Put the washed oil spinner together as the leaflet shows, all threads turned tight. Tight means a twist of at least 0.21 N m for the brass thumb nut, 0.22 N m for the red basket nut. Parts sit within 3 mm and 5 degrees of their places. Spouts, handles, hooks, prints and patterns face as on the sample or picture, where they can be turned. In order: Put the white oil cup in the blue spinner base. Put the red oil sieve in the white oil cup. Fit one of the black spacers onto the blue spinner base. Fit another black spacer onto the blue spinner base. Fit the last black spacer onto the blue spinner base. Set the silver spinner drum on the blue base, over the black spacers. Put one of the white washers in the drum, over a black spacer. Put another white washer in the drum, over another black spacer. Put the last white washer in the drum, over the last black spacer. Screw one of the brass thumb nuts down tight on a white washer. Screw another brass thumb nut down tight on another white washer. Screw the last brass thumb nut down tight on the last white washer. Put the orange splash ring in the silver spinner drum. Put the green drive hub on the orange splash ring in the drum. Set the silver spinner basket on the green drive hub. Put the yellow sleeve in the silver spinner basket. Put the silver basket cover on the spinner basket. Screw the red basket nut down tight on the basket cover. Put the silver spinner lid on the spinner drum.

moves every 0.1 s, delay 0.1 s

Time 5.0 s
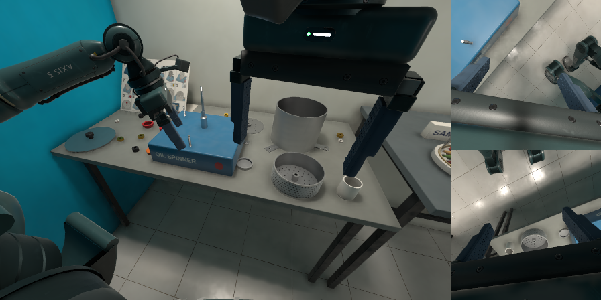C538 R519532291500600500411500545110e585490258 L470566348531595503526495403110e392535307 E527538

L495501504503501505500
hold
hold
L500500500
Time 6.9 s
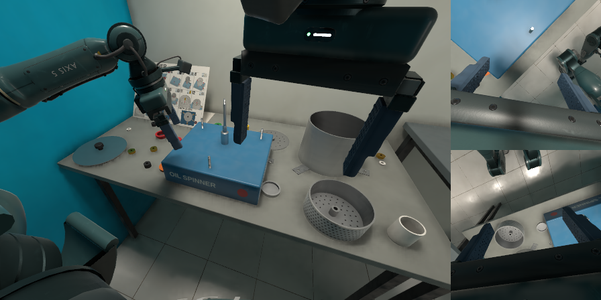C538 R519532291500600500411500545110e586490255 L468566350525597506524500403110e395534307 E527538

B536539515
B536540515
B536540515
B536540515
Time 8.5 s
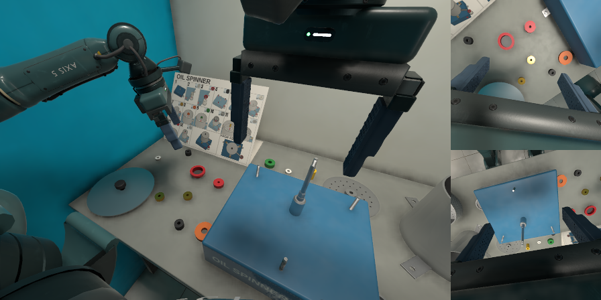C538 R519532291500600500411500545110e585490258 L468566350525597506524500403110e393534308 E527538

hold
hold
hold
hold
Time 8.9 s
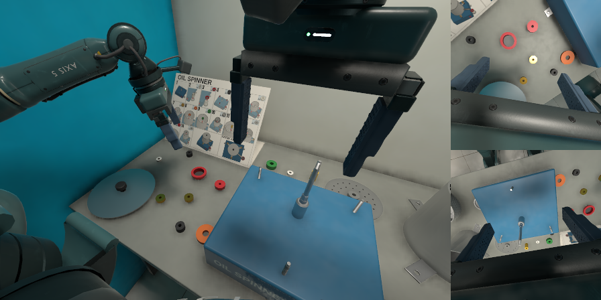C538 R519532291500600500411500545110e585490258 L468566350525597506524500403110e393534309 E527538

hold
R505502497500502500500
R513506493500504500461
R524511487500507500500
R533515483500510500500
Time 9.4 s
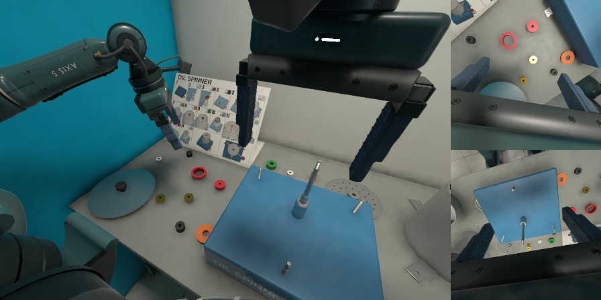C538 R523534289500600500412500548103e591491255 L468566350525597506524500403110e393534309 E527538

R539517479500512500500e537508474
R542519477500513500500e538509469
R543519477500513500500e538512466
R544520477500513500500e536516464
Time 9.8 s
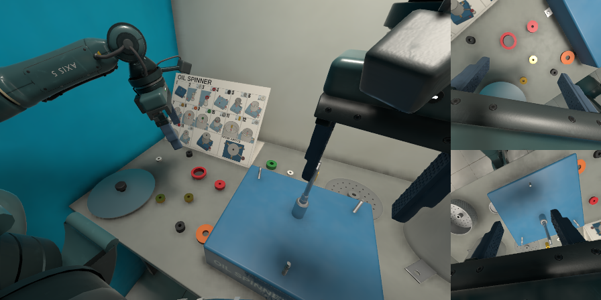C538 R537540281500600501421500561071e603494247 L468566350525597506524500403110e393534309 E527538

R544521477499514500500e534518462
R543520477499514500500
R543520477500513499500
R542521477500512499500
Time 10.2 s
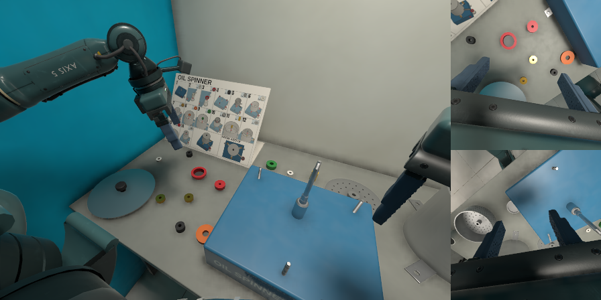C538 R558550271499600500436499577071e621505226 L468566350525597506524500403110e393534309 E527538

R542521477499513499500
R542521477500513500500e517530451
R541520478500513499500e513530451
R541520478500513499500e508532452
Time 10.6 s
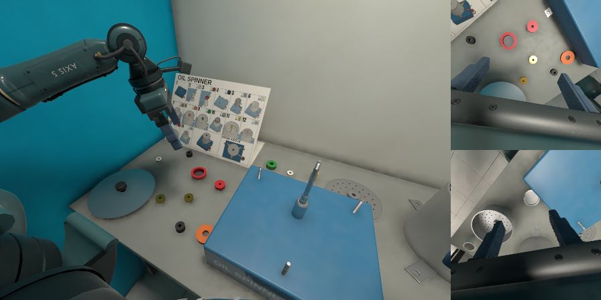C538 R575559261500600501452499588071e629518206 L468566350525597506524500403110e393534308 E527538

R541521478499512499500e504533453
R540521478500512500500
R540521478500512499500
R540521478499512499500
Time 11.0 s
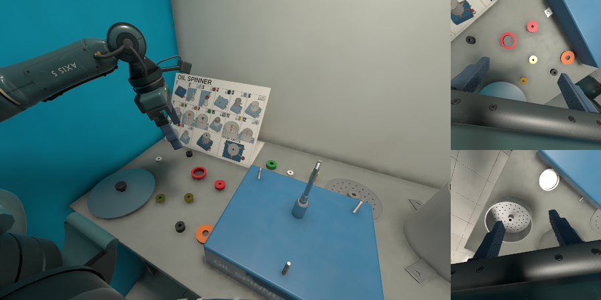C538 R590567253500600501466499594071e630528191 L468566350525597506524500403110e393534309 E527538

R539520479499512499500
R539521479500512499500
R539521479500512499500
R538521479500512500500
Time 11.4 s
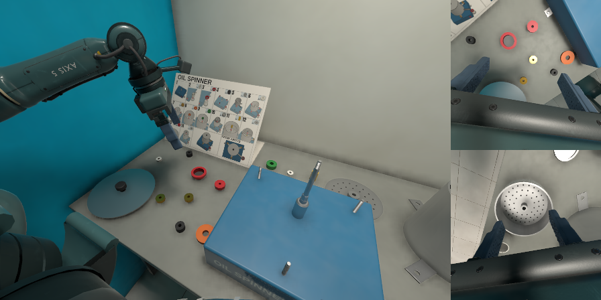C538 R607576244500600500483500599071e625541174 L468566350525597506524500403110e393534309 E527538

R538521480500512500500
R538521480500511499500e485516481
R537521480499511499500
R537521480500511499500
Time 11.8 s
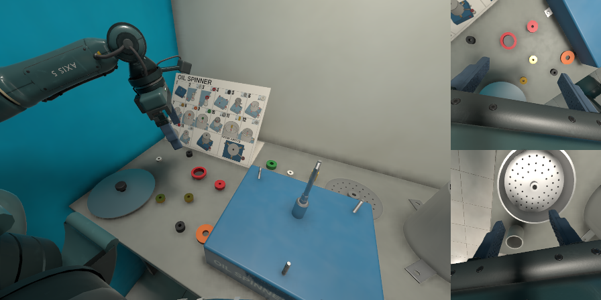C538 R623585236500600500501500600071e618549163 L468566350525597506524500403110e393534309 E527538

R537521480500511499500
R536521480500511499500e491506491
R535520481500511500500e494507495
R532519482500510500500
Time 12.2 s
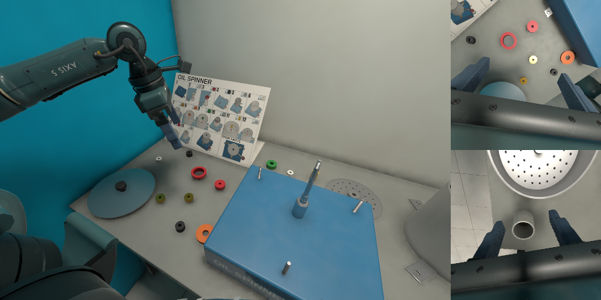C538 R638594227500600500517500599071e614552158 L468566350525597506524500403110e393534309 E527538

R525515486500508499500
R516509491500505499500
R508504496
hold
